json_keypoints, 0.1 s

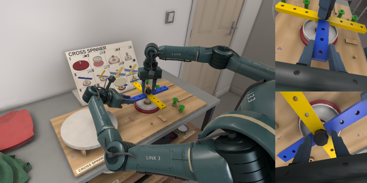R 571 30 116, 0 1 -100, 39 92 1, 43. L 574 143 94, -4 -90 -44, -100 4 1, 30. Base. Camera 2 531 588, 67 -51 -54, -59 -81 3
{"right": {"points": [571.0, 28.7, 235.7, 558.3, 1.3, 115.4, 582.7, 59.2, 116.0]}, "left": {"points": [579.0, 250.5, 147.6, 549.1, 144.0, 94.6, 599.4, 142.0, 94.3]}, "base": [0.0, 0.0, 0.000]}

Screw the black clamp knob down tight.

{"right": {"points": [571.5, 29.3, 235.7, 568.4, -0.8, 115.4, 572.7, 61.9, 116.0]}, "left": {"points": [578.9, 250.5, 147.6, 551.4, 143.9, 94.6, 597.1, 142.1, 94.3]}, "base": [0.1, 0.1, 0.000]}
